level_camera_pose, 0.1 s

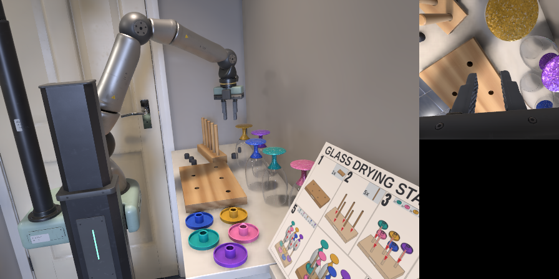R 63 259 1181, 0 100 0, 95 0 -31, 29. Base. Camera 489, -2 28 96, 100 8 0
R516565545500600500595500469029 B500500500

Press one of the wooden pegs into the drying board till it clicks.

R509566557500600500590500456029
